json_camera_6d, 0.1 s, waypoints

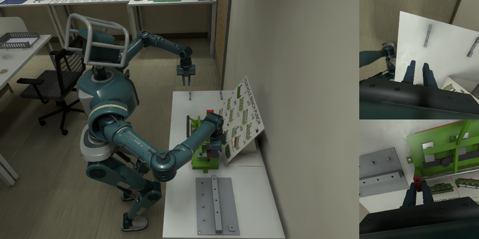R 169 161 1149, 12 74 66, 1 -66 75, 15. L 43 -225 1522, 4 74 67, 100 -1 -5, 20. Base. Camera 1007, -4 -74 -67
{"right": {"position": [0.169, 0.161, 1.149], "rotation": [-0.992, 0.085, 0.089, 0.010, -0.664, 0.748], "gripper": 0.015}, "left": {"position": [0.043, -0.225, 1.522], "rotation": [0.032, -0.676, 0.736, 0.999, -0.011, -0.053], "gripper": 0.020}, "base": [0.000, 0.000, 0.000]}

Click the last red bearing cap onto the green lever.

{"right": {"position": [0.169, 0.159, 1.148], "rotation": [-0.991, 0.087, 0.100, 0.017, -0.664, 0.747], "gripper": 0.009}, "left": {"position": [0.043, -0.224, 1.521], "rotation": [0.032, -0.676, 0.736, 0.999, -0.011, -0.054], "gripper": 0.020}, "base": [0.000, 0.000, 0.000]}
